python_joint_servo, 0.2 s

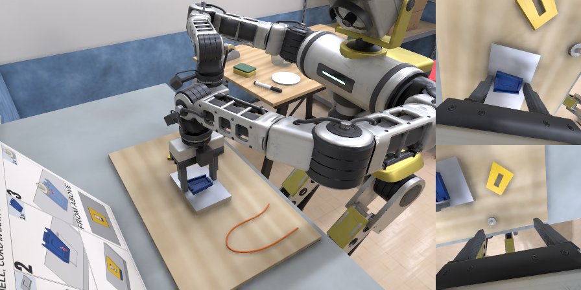R joints 102 47 -91 121 -79 93 -111, 362 -157 83, 0 0 -100, 8 -100 0, 103. L joints 96 10 -95 80 97 -87 -15, 463 -10 39, 0 0 -100, -100 -8 0, 65. Torso joints 276. Base. Camera 667 510 555, -35 -72 -60, -90 44 -1
right.servo_j([1.786, 0.824, -1.591, 2.106, -1.376, 1.614, -1.932])
right.gripper.move(0.103)
left.servo_j([1.680, 0.171, -1.660, 1.396, 1.692, -1.523, -0.271])
left.gripper.move(0.065)
torso.move(0.276)
base.move(0.000, 0.000, 0.000)

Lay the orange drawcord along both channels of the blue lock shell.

left.servo_j([1.715, 0.179, -1.632, 1.393, 1.719, -1.563, -0.235])
